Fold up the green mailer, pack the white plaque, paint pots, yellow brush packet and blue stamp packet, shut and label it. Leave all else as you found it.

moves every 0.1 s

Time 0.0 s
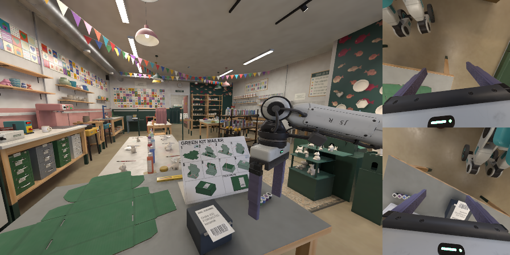C508 R553566331500600500419500441128e614519292 L381564247500600500419500441128e387513174 E464508

hold
R500498500 L500498500
R500493500e500493500 L500493500e500493500
R500487500e500487500 L500487500e500486500
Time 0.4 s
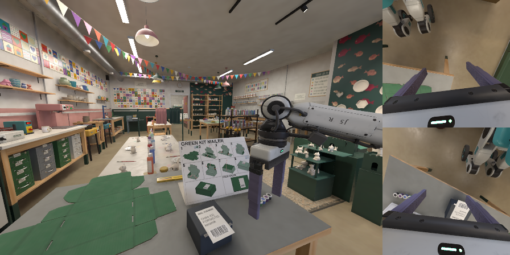C508 R553566331500600500419500441128e613519292 L381564247500600500419500441128e388513174 E464508

R500482500e500482500 L500482500e500481500
R500477500e499478500 L500477500e500479500
R500473500e499475499 L500473500e500477501
R500476500e499477500 L500476500e500478500
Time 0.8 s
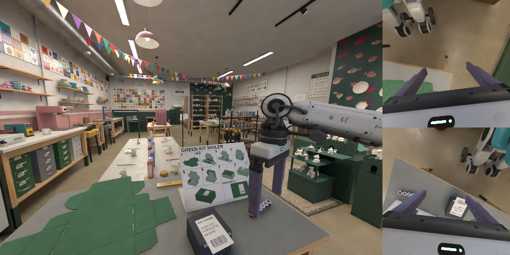C508 R553565331500600500419500441128e613518292 L381562247500600500419500441128e388512174 E464508

R500480500e500480500 L500480500e500479500
R500480500e500480500 L500481500e500480500
R500479500e500480500 L500479500e500480500
R500479500e500480500 L500479500e500480500
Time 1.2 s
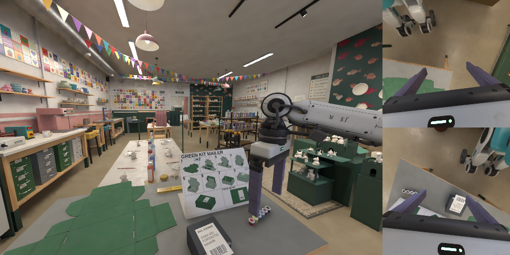C508 R553564331500600500419500441128e613518292 L381562247500600500419500441128e388512174 E464508

R500480500e500480500 L500480500e500480500
R500481500e500480500 L500481500e500480500
R500481500e500480500 L500481500e500480500
R500481500e500480500 L500481500e500480500
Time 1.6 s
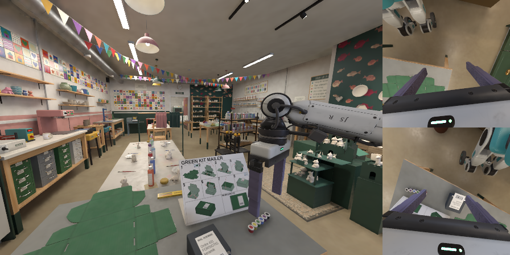C508 R553565331500600500419500441128e613518292 L381562247500600500419500441128e388512174 E464508

R500481500e500480500 L500480500e500480500
R500480500e500480500 L500480500e500480500
R500482500e501482501 L500482500e499481500
R500488500e502485501 L500488500e499483499
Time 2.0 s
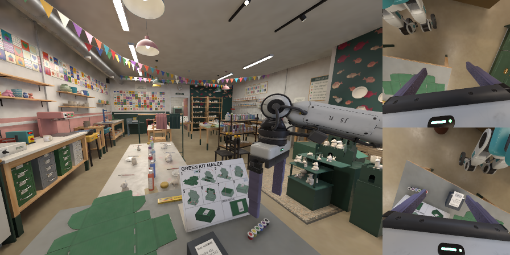C508 R553565331500600500419500441128e613519292 L381563247500600500419500441128e388514174 E464508

R500495500 L500495500
hold
hold
hold
R500499500
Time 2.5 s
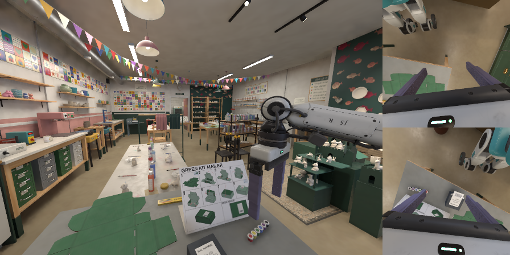C508 R553566331500600500419500441128e614519292 L381564247500600500419500441128e387513174 E464508

hold
B502500506
B505500519
L499500500 B509500534
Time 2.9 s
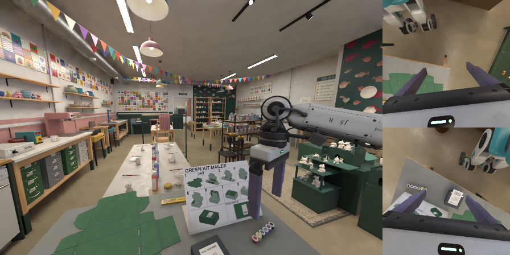C508 R553566331500600500419500441128e615519290 L381564247500600500419500441128e387513175 E464508

R498500501 B512501548
L499500499 B515501559
B517501567
B519501570
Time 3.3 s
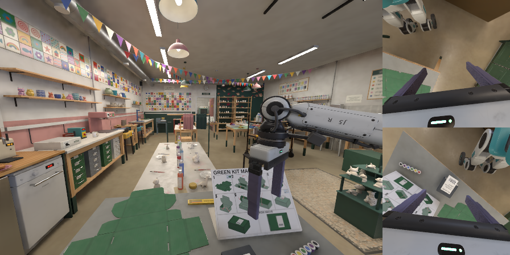C508 R553566331500600500419500441128e613519292 L380564247500600500419500441128e387513173 E464508

R499500500 L500500500 B519501570
B517501566
B515501558
B512501548
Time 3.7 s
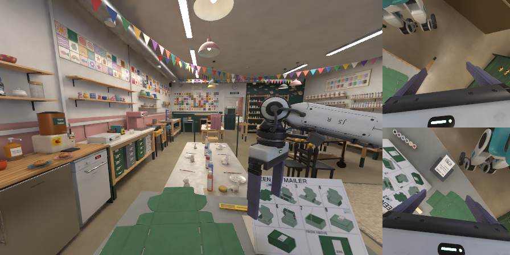C508 R552566331500600499419500441128e615518290 L380564246500600500419500441128e387513175 E464508

R501500500 B509500535
R502500500 B505500519
L501499501 B505500506
B515500500
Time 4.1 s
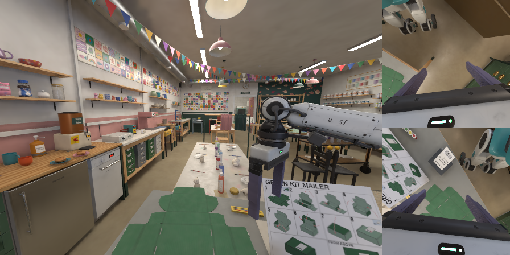C508 R553566332500600500419500441128e613519292 L380564247500600500419500441128e387513173 E464508

R500500500 B531500499
L498502503 B542500500
B544500500
B535500500
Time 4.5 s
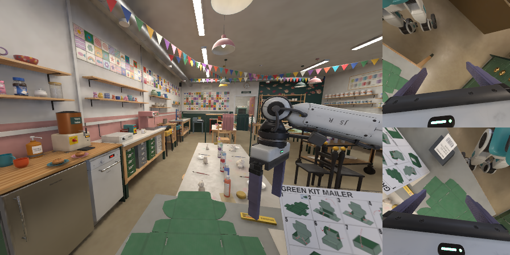C508 R553566331500600499419500441128e614519291 L381564247500600500419500441128e388513173 E464508

B519500500
B505500497
B501500488
B504500476
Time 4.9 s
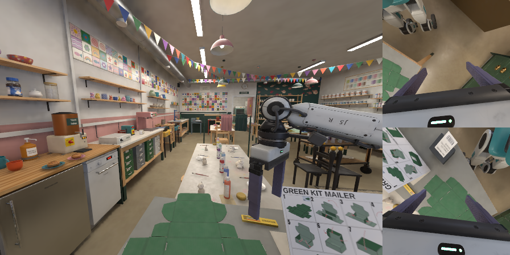C508 R553566331500600500419500441128e613519293 L381564247500600500419500441128e388513173 E464508

L500501502 B509500465
R500501502 B513499455
R501500500 L500500501 B516499446
B518499439
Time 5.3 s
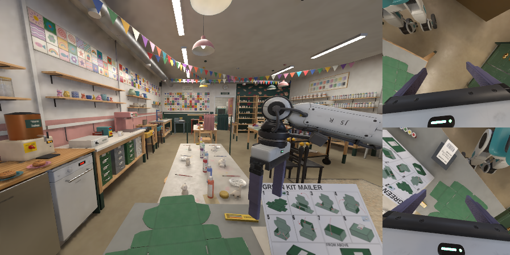C508 R553566331500600500419500441128e612519293 L381564247500600500419500441128e389513170 E464508

L500500501 B519499432
R500500500 L500500501 B520499427
B521499424
R501500500 B522498422
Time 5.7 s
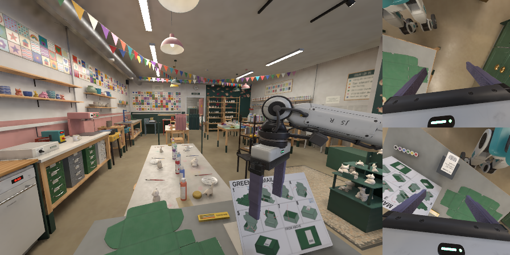C508 R553566331500600500419500441128e614519292 L381564247500600500419500441128e387513174 E464508

B522498422
B521499424
L500500500 B520499427
B519499432
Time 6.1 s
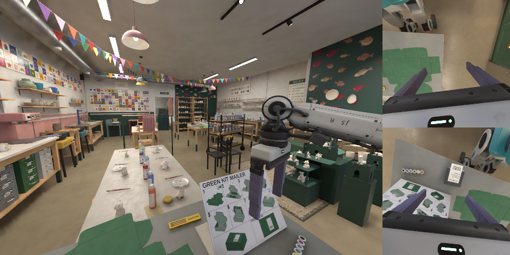C508 R553566331500600500419500441128e612519293 L381564247500600500419500441128e389513170 E464508

B517499438
B515499446
B512499455
L500500499 B509500466
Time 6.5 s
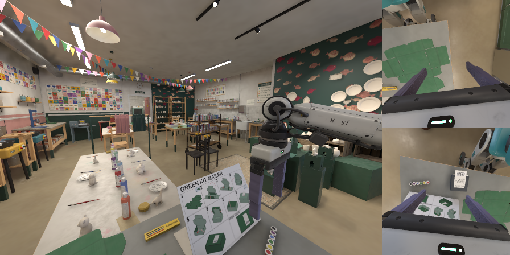C508 R553566331500600500419499441128e613519292 L381564247500600500419500441128e388513172 E464508

R499500500 B506500477
L500500498 B504500487
R499500500 L500500498
hold
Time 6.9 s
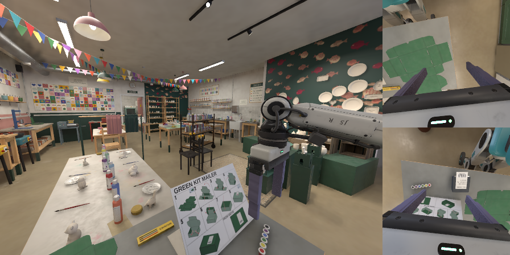C508 R553566331500600500419500441128e614519292 L381564247500600500419500441128e387513174 E464508

hold
hold
hold
E501502
E511518
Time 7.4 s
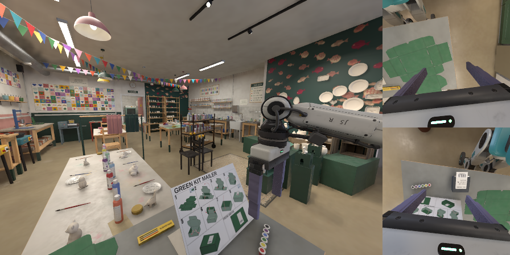C508 R553566331500600500419500441128e614519291 L381564247500600500419500441128e387513174 E464508

E529546
E551581
E570610
E581626
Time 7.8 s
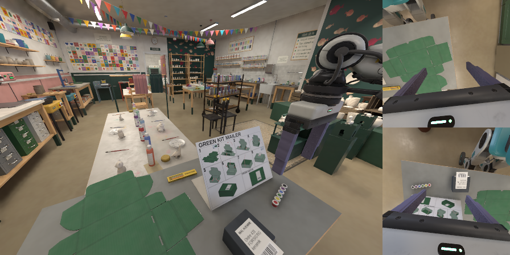C524 R571559321500600500410500456128e623512271 L386557268500600500410500456128e380506195 E474524

E581627
E571612
E552582
hold
